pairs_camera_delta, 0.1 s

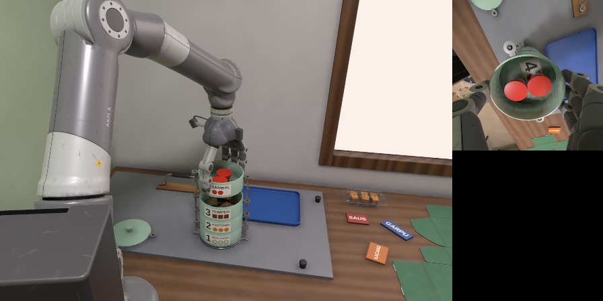R -15 64 1049, -2 89 45, 53 -38 76, 125, tips 0 -75 176, 30 67 179, 0 73 178, -30 67 179. Base. Camera 777, 1 -89 -45

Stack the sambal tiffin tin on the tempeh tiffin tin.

position x=+0 y=+18 z=+8 rotation rx=+0.1 ry=+0.0 rz=+0.0 grip=-15 thumb thumb_x=+0 thumb_y=+21 thumb_z=+2 index index_x=+0 index_y=-9 index_z=+1 middle middle_x=+0 middle_y=-15 middle_z=+1 ring ring_x=+0 ring_y=-9 ring_z=+1 | base forward=+0 left=+0 turn_left=+0.0
